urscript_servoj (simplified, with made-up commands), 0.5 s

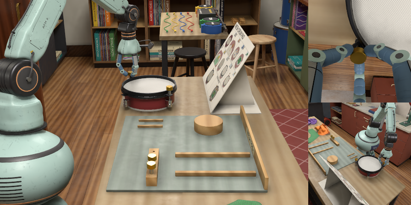R joints 37 28 91 7 53 165, 420 -316 952, 2 0 -100, -90 44 -2, 21, tips 0 -20 146, 14 9 145, -16 9 146. Torso joints 249. Base. Camera -1341 -509 1538, 92 5 -38, 4 -100 -3
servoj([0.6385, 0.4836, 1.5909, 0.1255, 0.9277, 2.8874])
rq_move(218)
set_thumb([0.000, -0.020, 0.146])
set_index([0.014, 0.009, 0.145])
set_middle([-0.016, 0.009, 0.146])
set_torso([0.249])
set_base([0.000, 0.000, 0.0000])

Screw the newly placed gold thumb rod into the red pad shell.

servoj([0.6376, 0.4799, 1.5935, 0.1242, 0.9235, 2.5596])
rq_move(207)
set_thumb([0.000, -0.023, 0.146])
set_index([0.017, 0.010, 0.145])
set_middle([-0.019, 0.010, 0.146])
set_base([0.000, 0.000, -0.0001])
